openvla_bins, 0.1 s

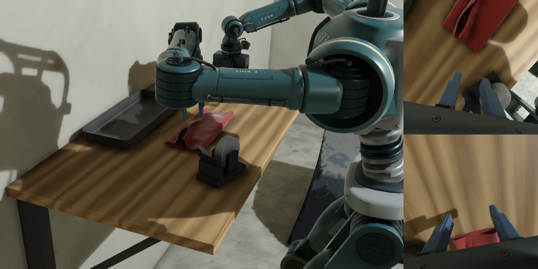R 93 -152 1703, -2 90 44, 92 19 -34, 60. L -23 -59 1327, 6 86 51, 100 -7 -1, 32. Base. Camera 683, 2 -89 -45

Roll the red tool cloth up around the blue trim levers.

128 128 128 128 128 128 139 129 135 109 131 110 109 74 128 128 128
